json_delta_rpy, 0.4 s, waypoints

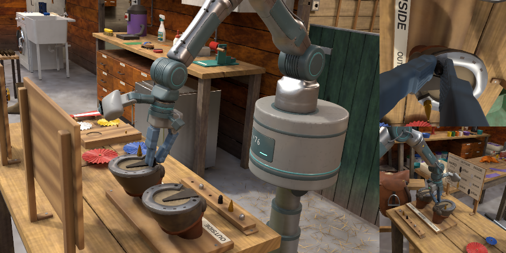R 651 180 139, 18 1 -98, 98 10 18, 12. Base. Camera 1004 1180 622, -40 -85 -34, -91 40 5

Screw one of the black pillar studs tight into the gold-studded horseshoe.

{"arm": {"position": {"x": -1.1, "y": -4.8, "z": -0.7}, "rotation": {"roll": -0.3, "pitch": -0.6, "yaw": -44.9}, "grip": 0.00}, "base": {"forward": 0.1, "left": 0.0, "turn_left": 0.0}}
